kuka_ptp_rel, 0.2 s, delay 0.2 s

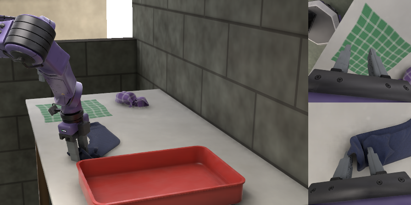R joints 112 60 35 132 -100 -54 137, 370 -210 17, 14 14 -98, 71 67 20, 36. L joints 102 98 73 135 -61 -106 8, 343 358 141, 0 0 -100, 89 46 0, 40. Torso joints 763. Base. Camera 155 -1511 550, 32 91 -27, 94 -33 1

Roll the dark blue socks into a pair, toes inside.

R: PTP_REL {A1 0.06, A2 -0.06, A3 0.00, A4 0.07, A5 0.05, A6 -0.16, A7 0.14}
R: GRIP(22.2)
